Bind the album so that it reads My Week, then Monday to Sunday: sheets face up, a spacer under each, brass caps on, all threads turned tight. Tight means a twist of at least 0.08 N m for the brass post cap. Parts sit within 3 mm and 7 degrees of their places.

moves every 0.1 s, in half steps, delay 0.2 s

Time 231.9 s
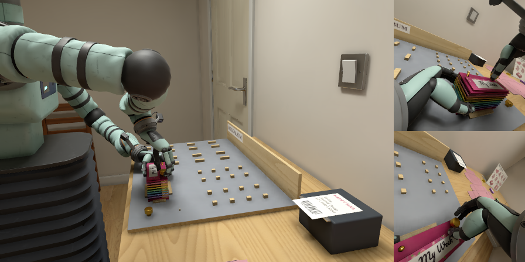C516 R474574421500600500566500425030t512518605i520561606m505561606e477506373 L465587445517534408402500482057t513496604i518426605m503426605e386558534

R496498499500502500500t500506500i500493500m500494500
R498498499500504500500t500505500i500493500m500494500
R498498499500506500500t500504500i500497500m500494500
R498496499500510500500i500499499m500499499
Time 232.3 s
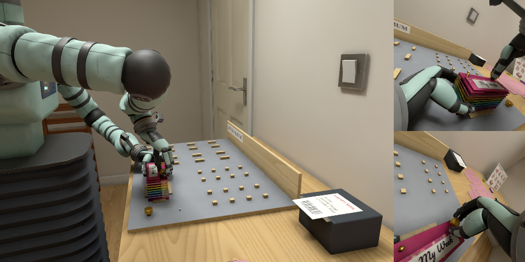C516 R474574421500600500564500423017t512524605i520554606m505554606e477506373 L465587445517534408402500482057t513496604i518426605m503426605e386558534

R498496501500526500500t501505498i499495498m500497498
R498498501500560500500t501511496i499492497m500495497
R498498499500592500500t502516494i498489497m500492496e505476533
R498496499500602500500
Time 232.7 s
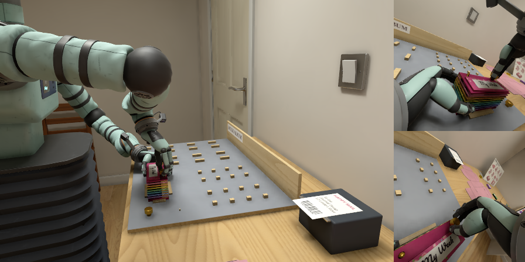C516 R474575421500600500543500410014t512526604i520552606m505553605e478503378 L465587445517534408402500482057t513496604i518426605m503426605e386558534

R498496499500604500500
R498496499500604500500m499493497
R498496499500602500500
R498496499500602500500
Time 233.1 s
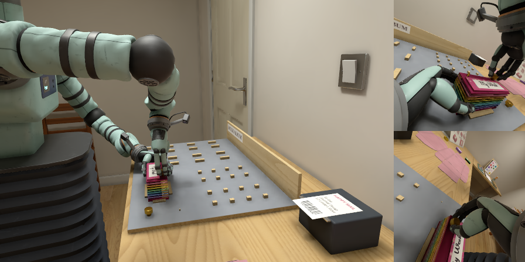C516 R474575421500600500474500403013t512526604i520552606m506553605e478499380 L465587445517534408402500482057t513496604i518426605m503426605e386558533

R496496499502602501500
R496498499502604501500
R498498499500604500500
R498498501500602500500
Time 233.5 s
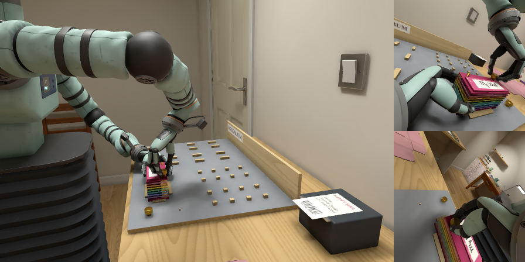C516 R474575421500600500413500451013t512526604i520552606m505552605e477499371 L465587445517534408402500482058t513496604i518426605m503426605e386558533

R498496501502602501500
R498496501502602501500
R496498501500602500500e471490427
R496496501501602498500
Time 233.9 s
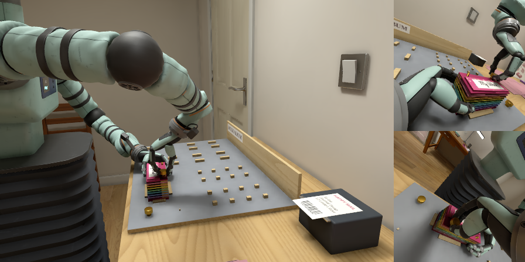C516 R474575421500600500408500538013t512526604i520551606m505552604e473500355 L465587445517534408402500482057t513496604i518426605m503426605e386558533

R498496501502604499500
R498498499501604498500e472468452
R498498499501598498500e487446480
R498498501502578501500
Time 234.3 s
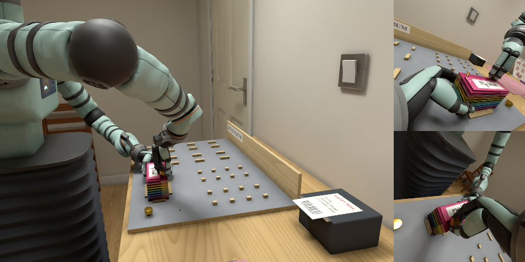C516 R474575421500600499455501589013t512526604i520551606m505552604e466494341 L465587445517534408402500482057t513496604i518426605m503426605e386558533

R495496503502560501500e493486490
R493498502502554501500e478536469
R493498502500562500500e467574457
R496498499498584499500t505516495i499492497m500495498
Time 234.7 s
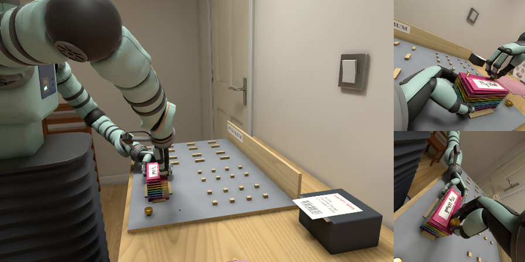C516 R474575421500600500515500599013t511526604i520551606m505552604e463491337 L465587445517534408402499482058t513496604i518426605m503426605e386558533

R500498500499602498500
R499498502501606498500
R499498502501606498500
R499498502499606498500
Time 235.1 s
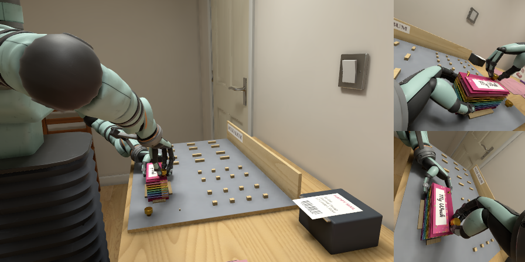C516 R474575421499600500569501573013t512526604i520551606m505552605e459509334 L465587445517534408402500482058t513496604i518426605m503426605e386558533

R497498503499584498500
R497496503499542498500
hold
hold
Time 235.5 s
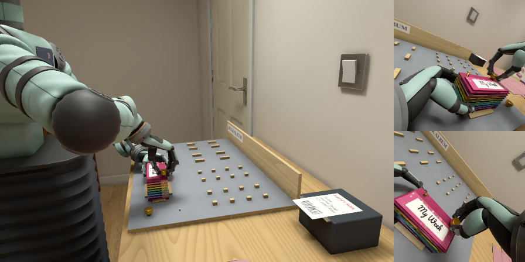C516 R474575421500600501599500514013t512526604i521551606m505553605e461522344 L465587445517534408402499482058t513496604i518426605m503426605e386558533

R498498501498498499500t503512496i498492497
R498498501498496499500t501505499i499497499m500498500
R498496501500492500500t500499500i500501500m500501500
R498496501500482500500t500499500i500501500m500501500
